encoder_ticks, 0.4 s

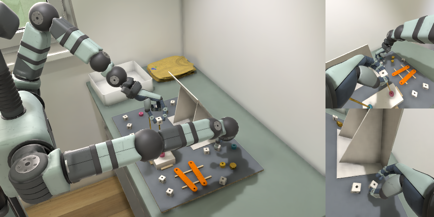R joints 94 8 41 28 8 -50 -53, 690 -95 804, -17 20 -97, 76 65 0, 33, tips 12 17 104, 20 62 106, 6 62 106, -9 34 55. L joints 156 2 34 118 7 6 32, 477 -49 969, -1 -53 -85, -100 2 -1, 16, tips 14 -25 104, 20 -54 105, 5 -53 105, -9 -35 52. Torso joints 613. Base. Camera 187 -862 1629, 29 76 -58, 91 -40 -7
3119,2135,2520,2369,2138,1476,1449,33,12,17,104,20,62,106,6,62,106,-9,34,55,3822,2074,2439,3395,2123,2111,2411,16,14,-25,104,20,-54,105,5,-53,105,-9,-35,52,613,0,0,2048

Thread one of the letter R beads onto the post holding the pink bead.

3080,2119,2516,2321,2120,1468,1450,33,13,16,105,20,62,106,6,63,106,-9,34,55,3796,2066,2432,3404,2117,2145,2400,0,14,-32,103,20,-51,104,5,-49,104,-9,-36,48,613,0,0,2048
